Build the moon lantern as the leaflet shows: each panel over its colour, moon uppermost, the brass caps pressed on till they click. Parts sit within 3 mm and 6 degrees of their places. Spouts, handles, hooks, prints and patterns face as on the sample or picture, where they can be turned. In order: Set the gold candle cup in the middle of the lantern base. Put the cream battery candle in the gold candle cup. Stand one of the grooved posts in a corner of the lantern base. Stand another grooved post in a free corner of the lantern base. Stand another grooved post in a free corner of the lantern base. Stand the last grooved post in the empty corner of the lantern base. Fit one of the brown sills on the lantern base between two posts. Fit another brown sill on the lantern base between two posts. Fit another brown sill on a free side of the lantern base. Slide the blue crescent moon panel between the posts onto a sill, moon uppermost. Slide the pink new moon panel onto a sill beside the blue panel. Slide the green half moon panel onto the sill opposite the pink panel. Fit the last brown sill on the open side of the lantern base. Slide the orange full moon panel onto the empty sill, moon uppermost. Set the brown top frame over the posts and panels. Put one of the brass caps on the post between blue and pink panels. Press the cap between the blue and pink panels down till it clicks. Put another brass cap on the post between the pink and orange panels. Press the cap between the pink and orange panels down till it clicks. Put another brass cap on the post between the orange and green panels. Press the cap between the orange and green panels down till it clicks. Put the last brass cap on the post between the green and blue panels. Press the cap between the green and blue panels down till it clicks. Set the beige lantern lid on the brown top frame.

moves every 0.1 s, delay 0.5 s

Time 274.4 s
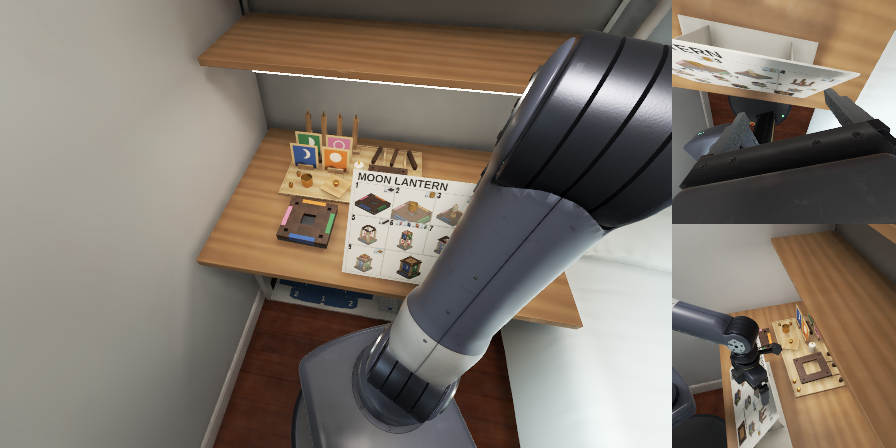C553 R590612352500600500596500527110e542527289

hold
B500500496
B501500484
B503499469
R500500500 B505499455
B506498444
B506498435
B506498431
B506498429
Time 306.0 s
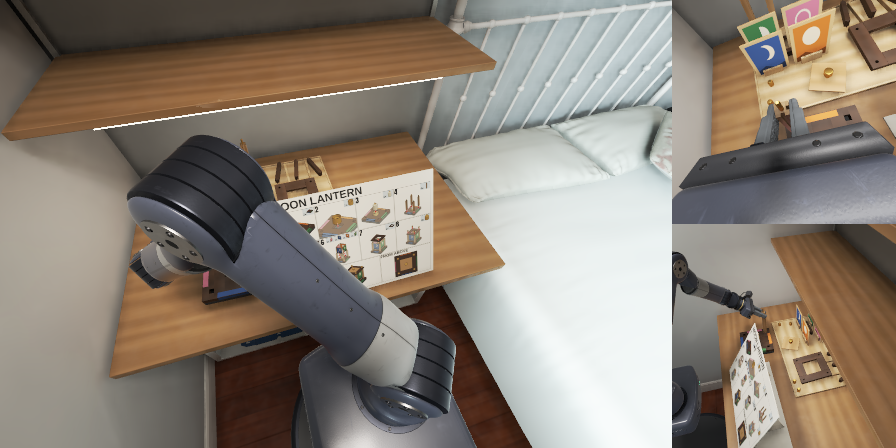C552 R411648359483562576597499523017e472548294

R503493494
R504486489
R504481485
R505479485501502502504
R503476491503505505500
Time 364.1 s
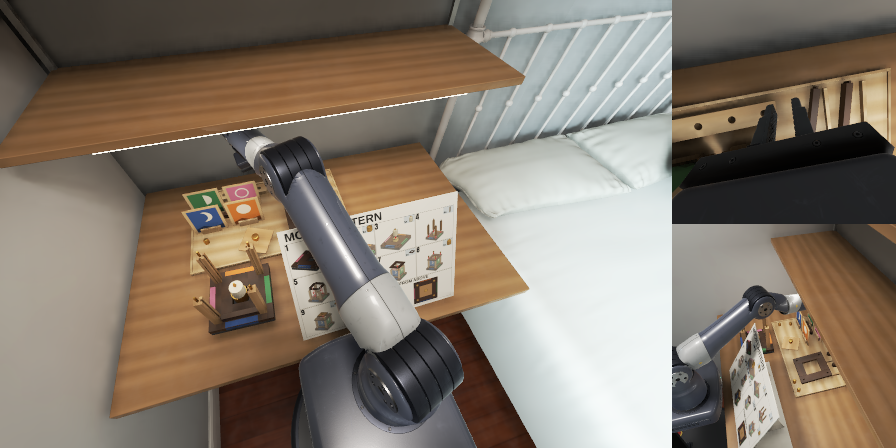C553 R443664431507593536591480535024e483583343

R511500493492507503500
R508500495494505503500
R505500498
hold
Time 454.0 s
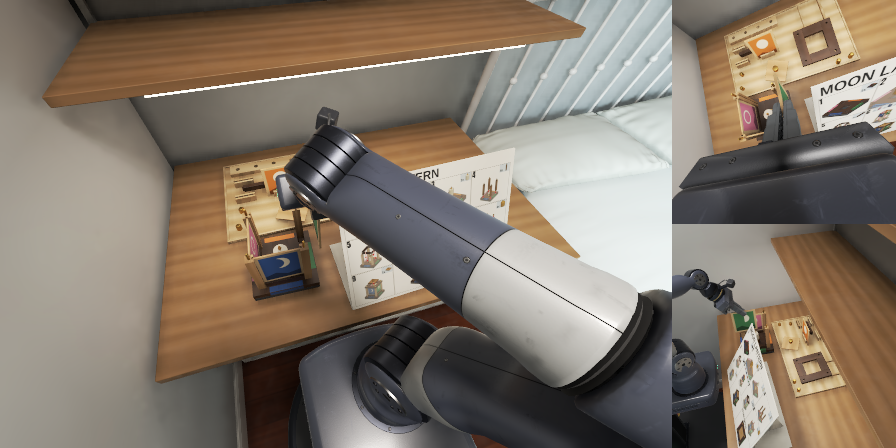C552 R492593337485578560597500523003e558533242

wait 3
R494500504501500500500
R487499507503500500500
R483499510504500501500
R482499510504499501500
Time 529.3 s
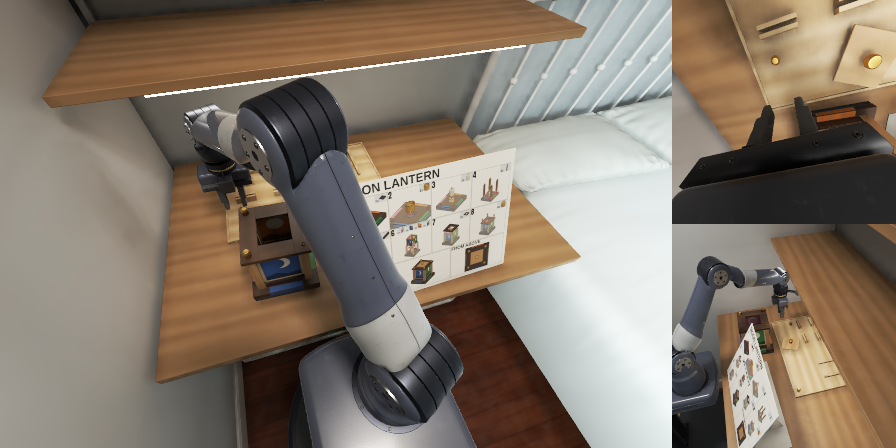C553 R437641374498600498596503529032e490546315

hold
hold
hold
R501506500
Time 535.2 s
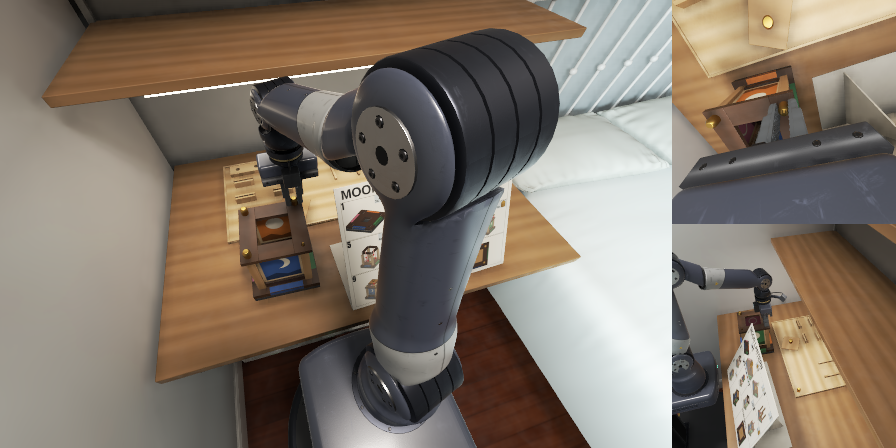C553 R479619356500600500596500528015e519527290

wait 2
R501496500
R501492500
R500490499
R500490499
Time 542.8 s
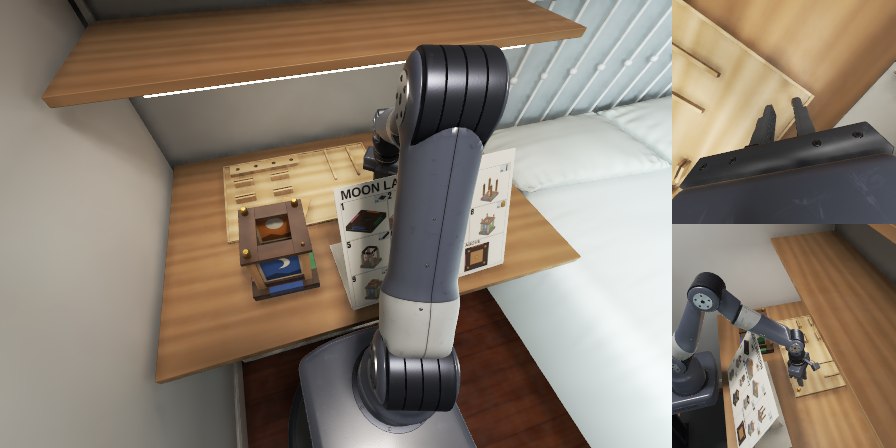C553 R537648397508598516590499457027e531539321

R500501500503518496500
R500501500503517496500
R500500500503518496500
R500500499502518496500
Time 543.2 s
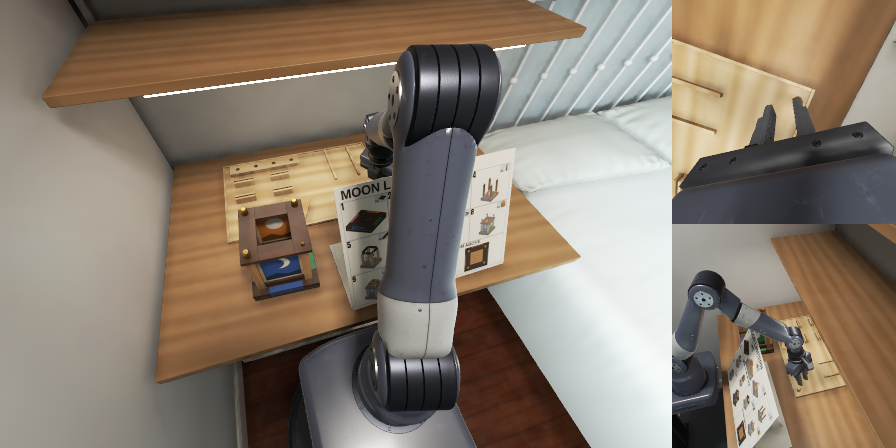C553 R537649397517597518575499434027e528539321

R500500499502518496500
R500500499502518496500
R499500499501518496500
R500499499501518496500
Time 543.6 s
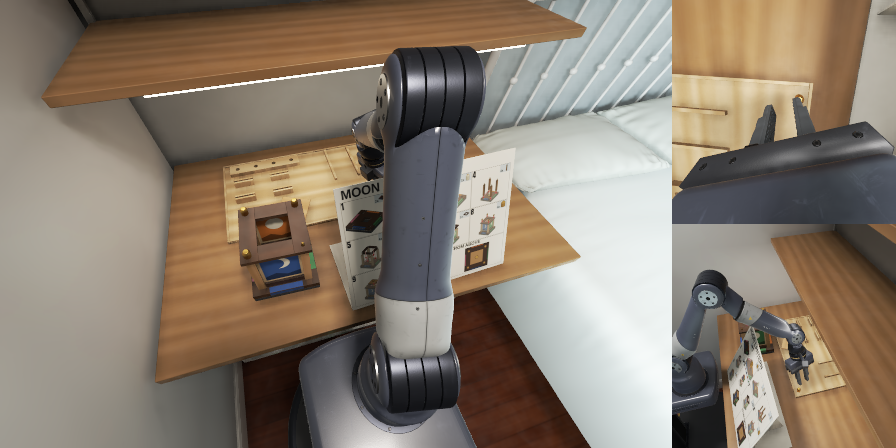C553 R537649397527595517555499417027e525540323

R500500499501517495500
R500500498501517495500
R499500498500518495500
R500499498500518495500
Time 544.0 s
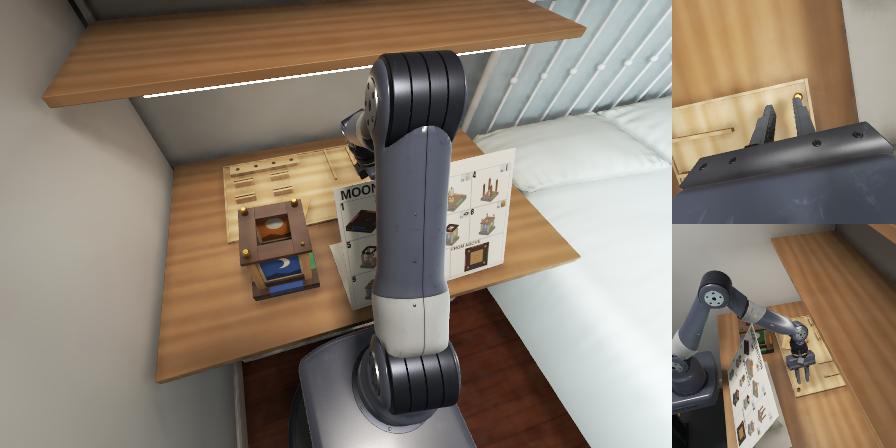C553 R537649397537592511530499405027e523542326

R499500498500518495500
R499500498499517496500
R499500498499517496500
R499499497499517496500
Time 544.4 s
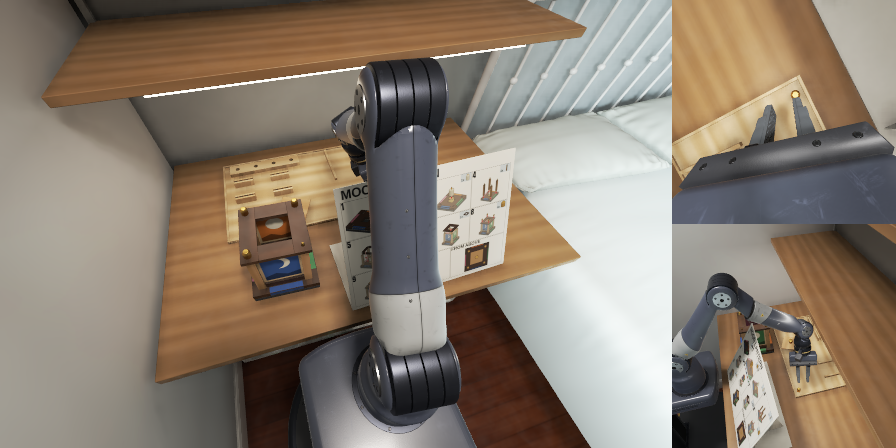C553 R536649397545589501504499400027e520546330

R498499497499515496500
R498499498499512496500
R499500498499508497500
R500500498499505499500
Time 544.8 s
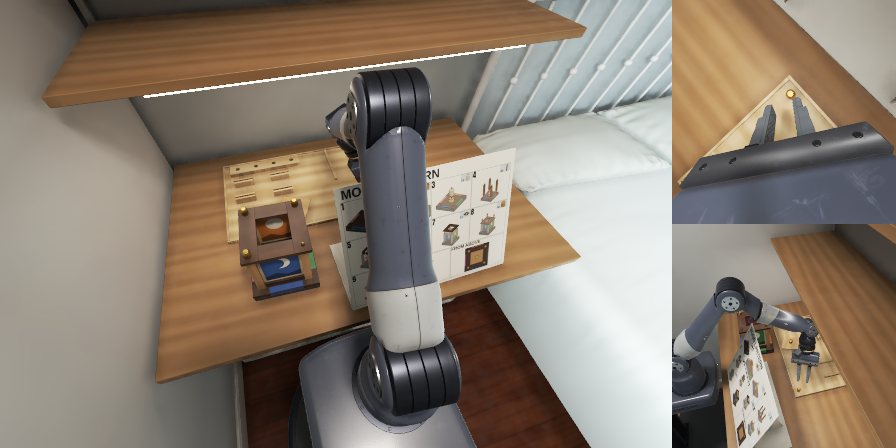C553 R536649397549586489480500402027e518551335

hold
hold
hold
hold
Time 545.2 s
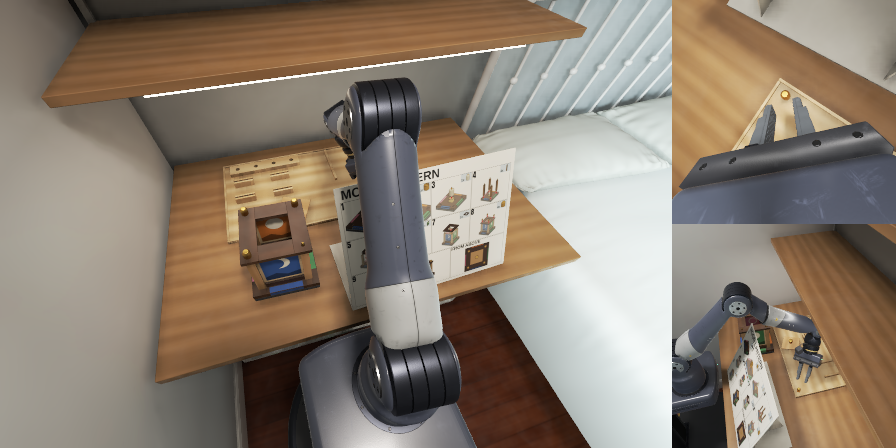C553 R535649396551582475455500411027e517557340

hold
R500498499
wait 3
R505505498
R510511497
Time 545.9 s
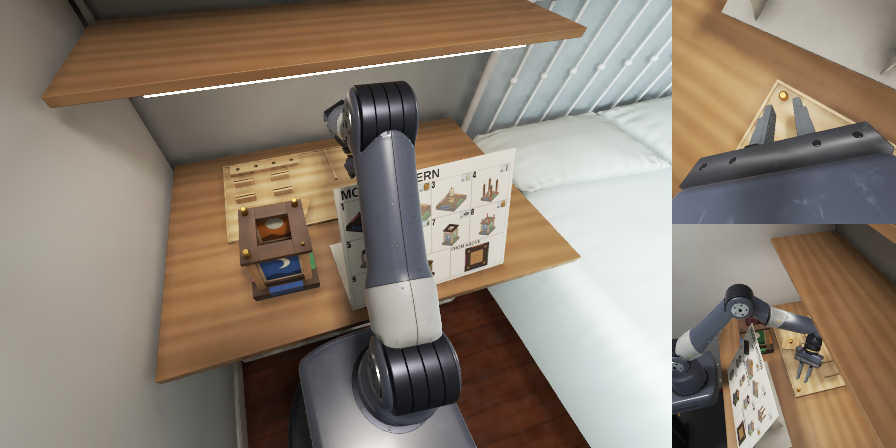C553 R535649395550582472451500413027e517558341

R513516495
R514518494501500500500
R512517494
R508512494500500500473
R504506495
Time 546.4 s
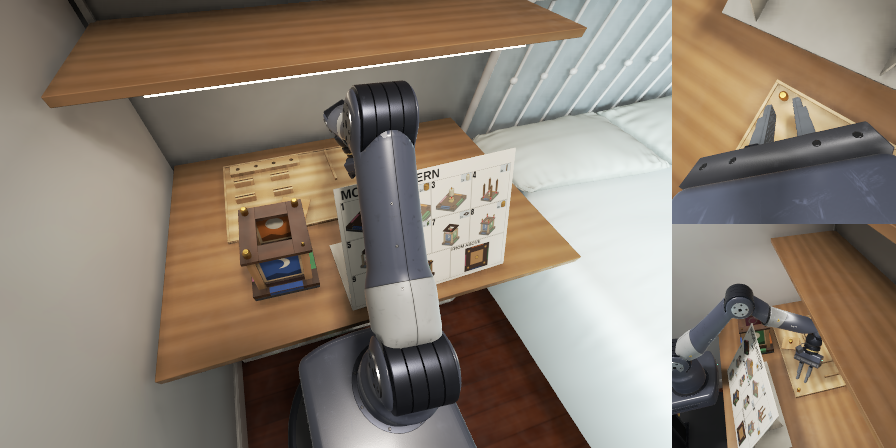C553 R535650395550582472451500413027e517558341

R501501497
R500499498
hold
hold
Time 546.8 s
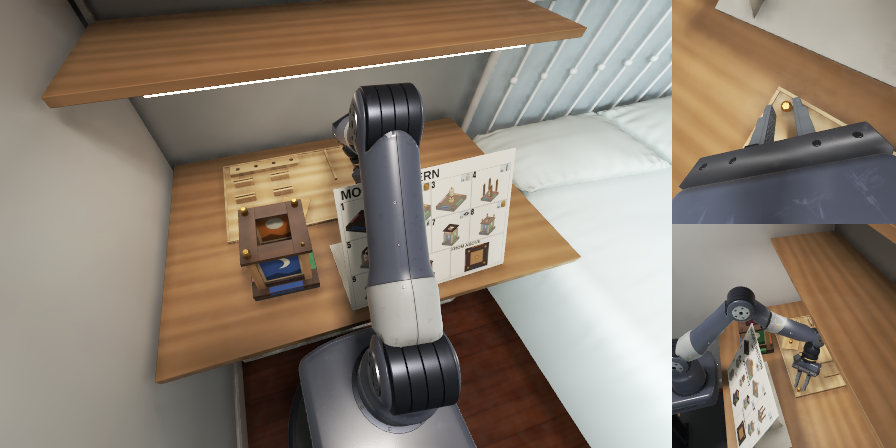C553 R541657393550582472451500413027e520559342

R500491499
R500481499500499500500
R498472498500495500500
R493467495500491500500
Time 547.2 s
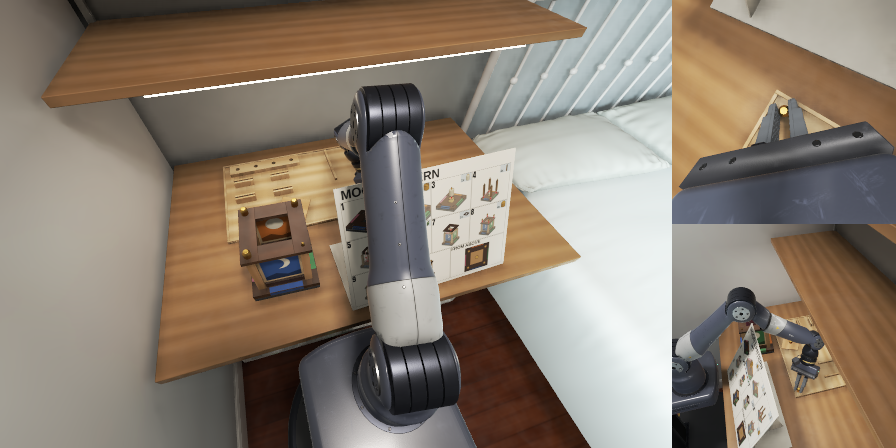C553 R542659392550582472451500413015e520559342

R483469487500487501500
R474472479500485501500
R467478473499484500500
R463483470499485500500
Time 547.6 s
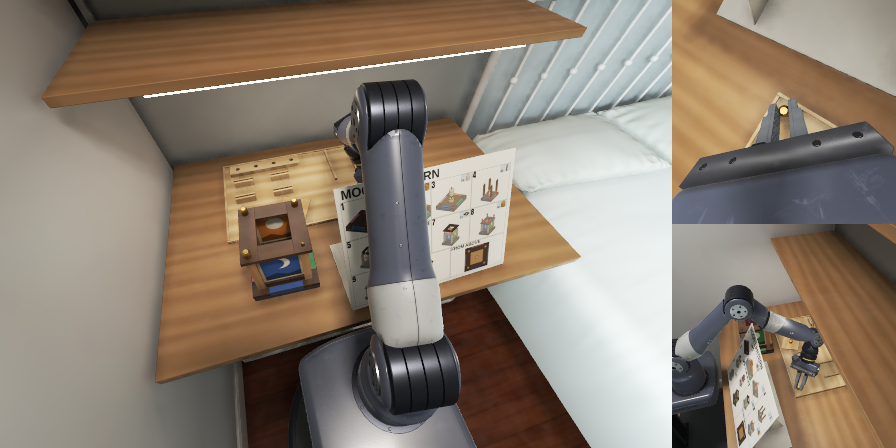C553 R541654392551582473453500412015e520557341

R462484469499485501500
R463482468499484501500
R465480468499483501500
R466477467499482500500
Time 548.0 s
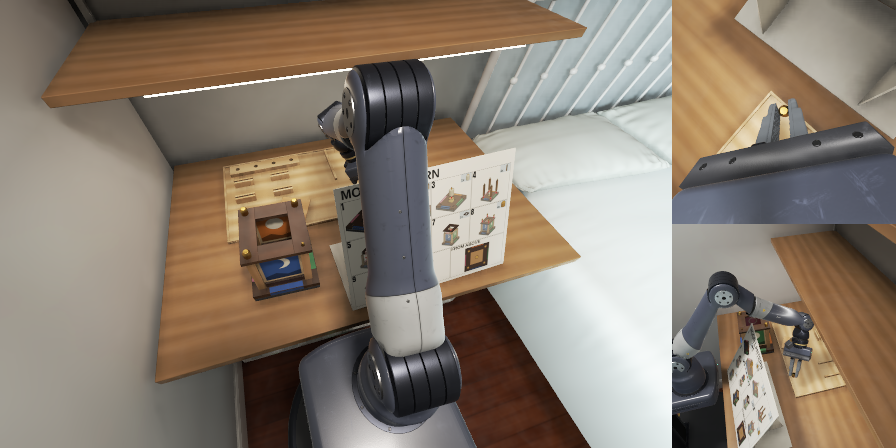C553 R532641385555582484472500404015e517546329

R470476466500482500500
R472477464500482500500
R474478462500482500500
R475479460500482500500
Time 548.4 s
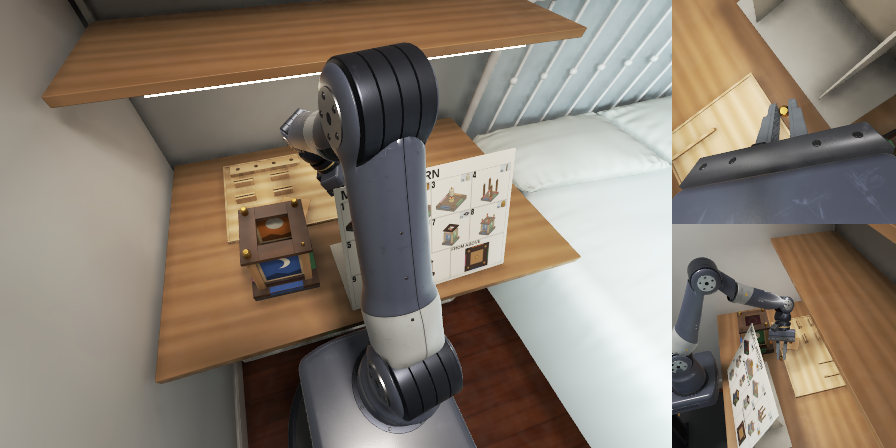C553 R516634372557582497496499400015e511537314

R477480459500482500500
R477480458500482500500
R480482461500484500500
R483485466500486501500
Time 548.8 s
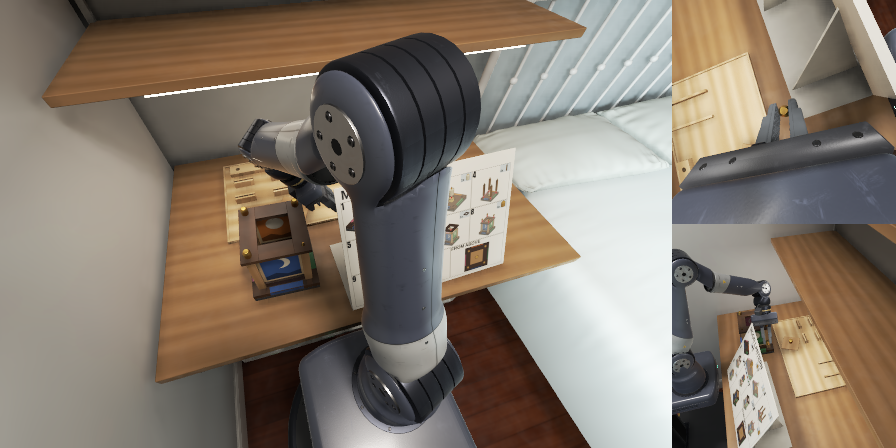C553 R502624357556582513524499403015e511529296

R488489474500489501500
R493492484500493500500
R497496492
hold
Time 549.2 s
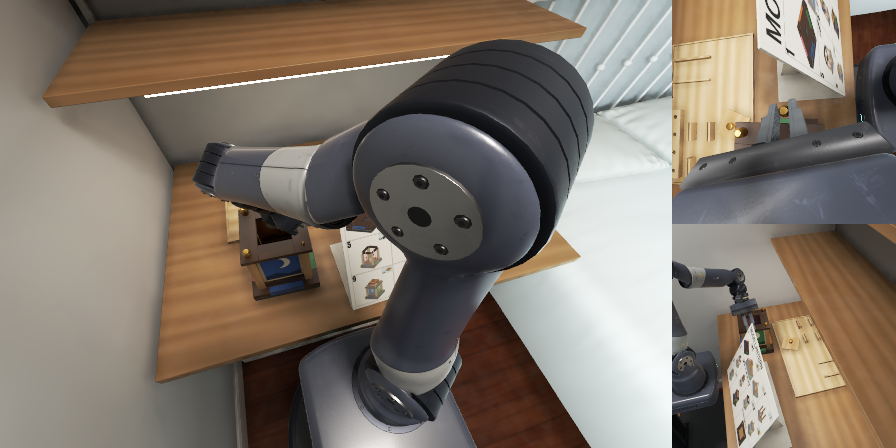C553 R492615340551581529550499413015e519525280

hold
R500500501
R500501501
R501505501
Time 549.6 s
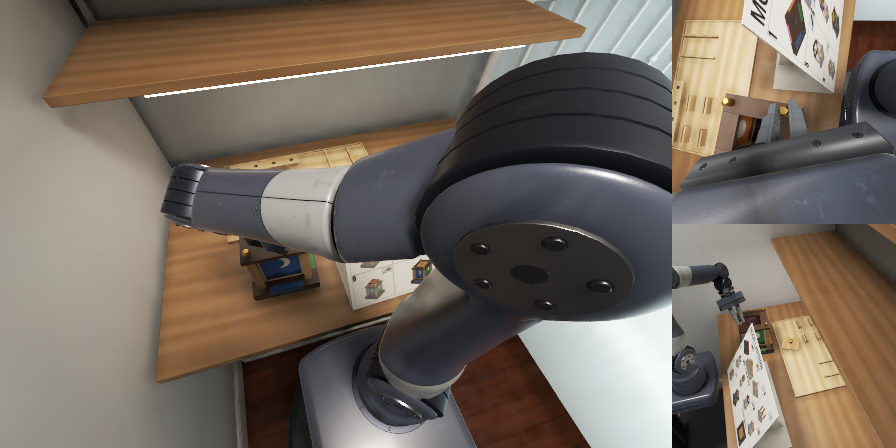C553 R487611330545581536562500422015e526524274

R501509501
R501511502
R501511502
R501509501
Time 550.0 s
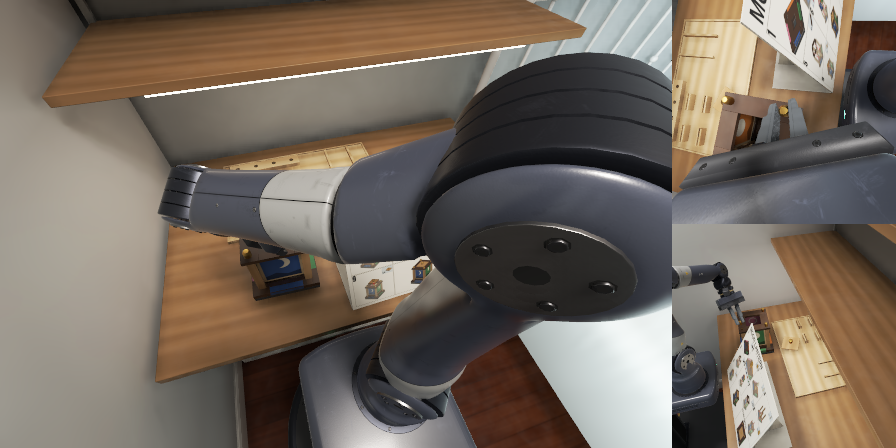C553 R486611329545582536562500422015e526524274

R501507500
R501506500
R500505500
R500503500
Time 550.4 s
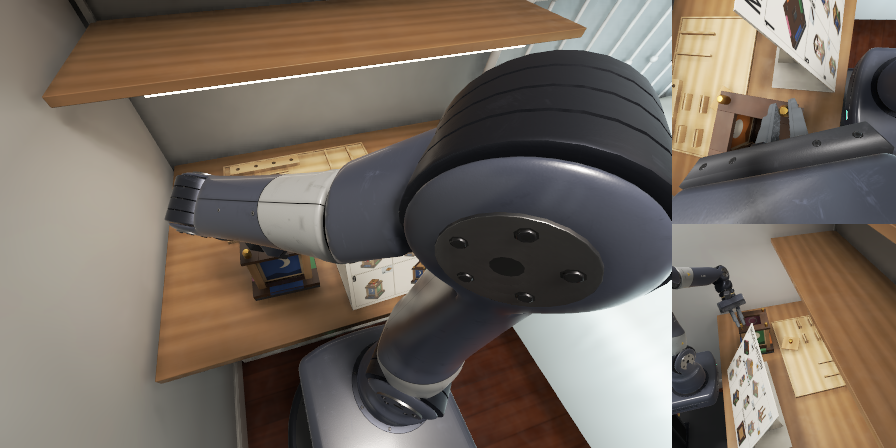C553 R487615330546581536562500421015e524524275

hold
hold
hold
hold
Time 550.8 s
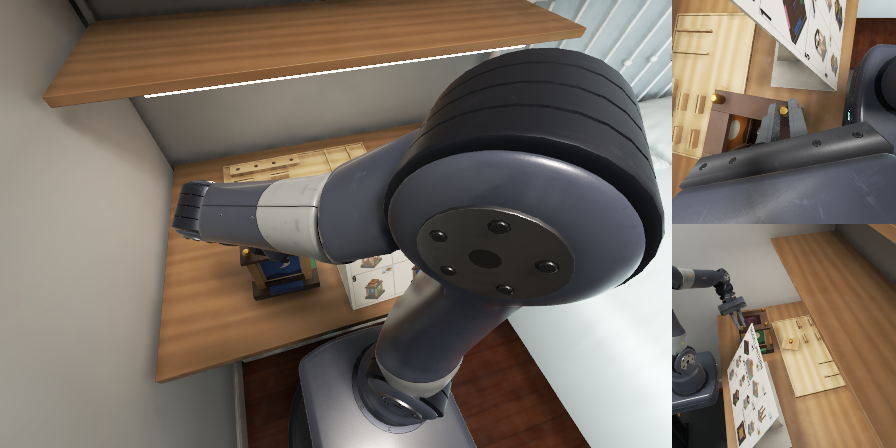C553 R487618330546581536562500421015e522524275

hold
R501500501
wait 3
R501500500499500500510
R501501500499500500508
hold
hold
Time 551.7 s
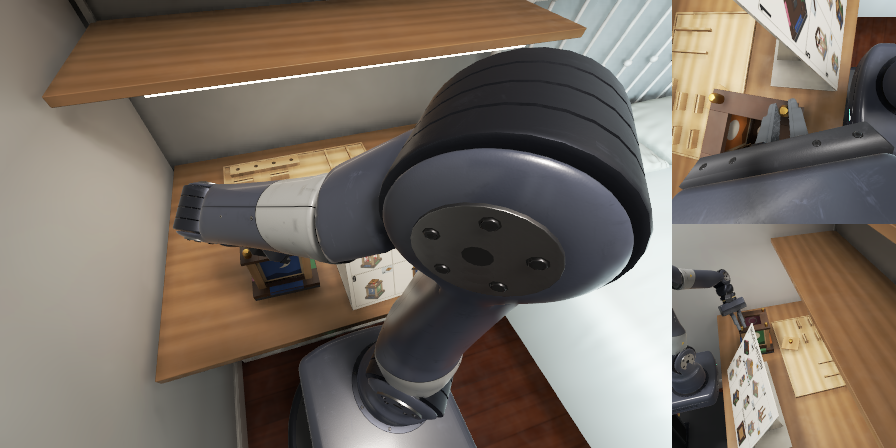C553 R487619330546582536562500422015e521524276

R501495500
R501490501
R501488501
R502490501
R502494501
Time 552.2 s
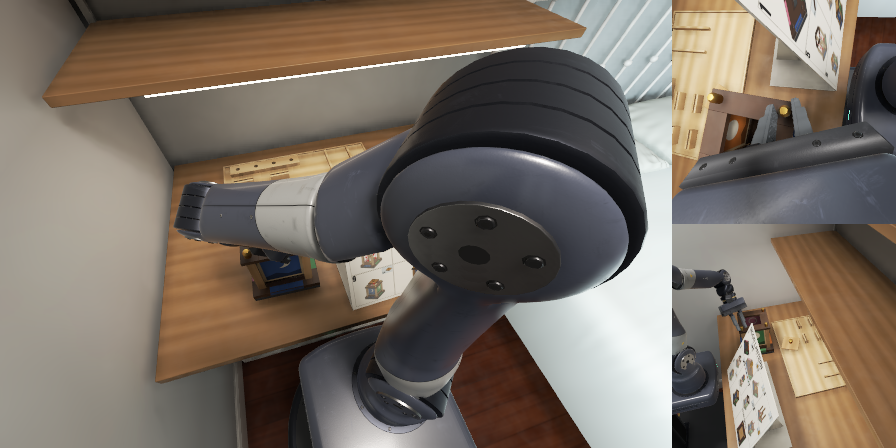C553 R487619330546582535562499422023e521524276

hold
hold
R501500500501500500477
hold
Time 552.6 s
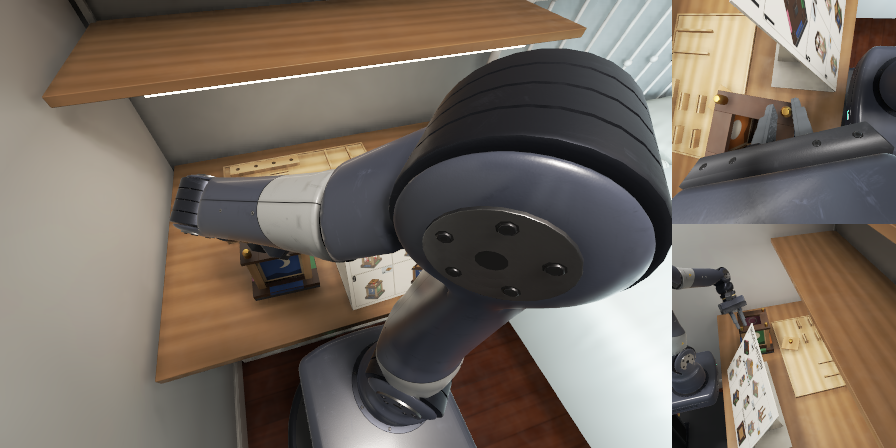C553 R487616330545582535562499422023e523524275

hold
hold
hold
hold
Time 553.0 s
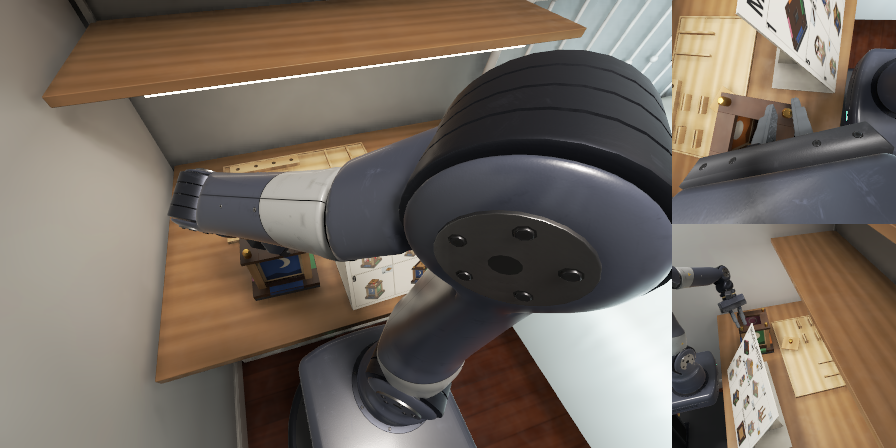C553 R487614331546582535562499422023e524524275

hold
R500502500
R500504500
R501506501
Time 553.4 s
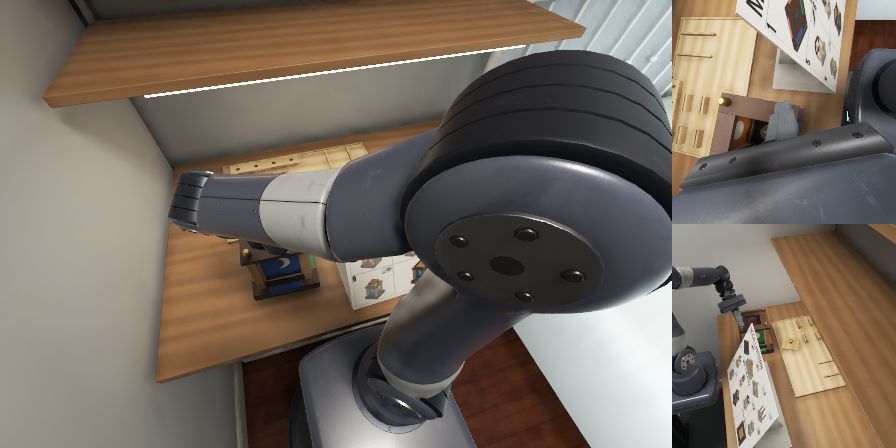C553 R487614331546581536562500422000e524524275

R502509501
R502512501
R502513501
R503514502
R503514502498500501500
